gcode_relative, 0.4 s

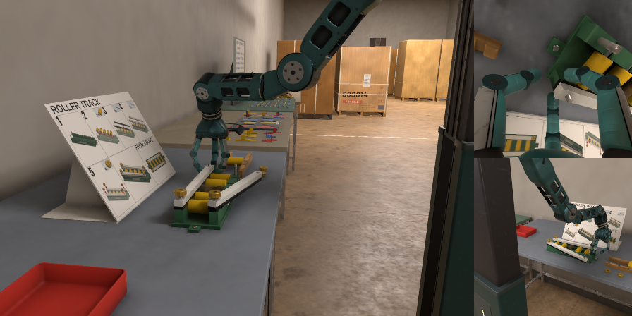R 533 -106 48, -3 20 -98, -13 97 20, 37, tips 0 -27 152, 23 13 152, -23 13 152. Base. Camera 144 941 349, 27 -93 -23, -96 -28 0

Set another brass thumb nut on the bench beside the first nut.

G91 G1 X0.3 Y0.5 Z-1.0 A0.0 B0.0 C0.0 S27.1
M100 (thumb) 0.0 6.6 0.0
M100 (index) -6.5 -3.8 0.0
M100 (middle) 5.3 -3.3 0.1
